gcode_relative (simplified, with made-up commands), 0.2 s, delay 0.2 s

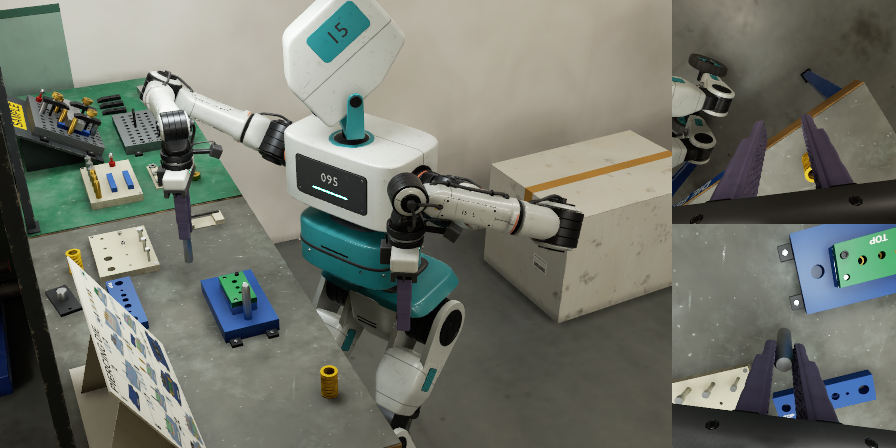R 366 -245 994, 0 -1 -100, 78 63 -1, 19. L 350 350 1018, 0 0 -100, 84 55 1, 39. Base. Camera 1433 1108 1994, -66 -56 -51, -64 77 -2

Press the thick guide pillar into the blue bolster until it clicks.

T1 G91 G1 X-11.5 Y36.0 Z-10.2 A0.0 B0.0 C0.0 S0.0
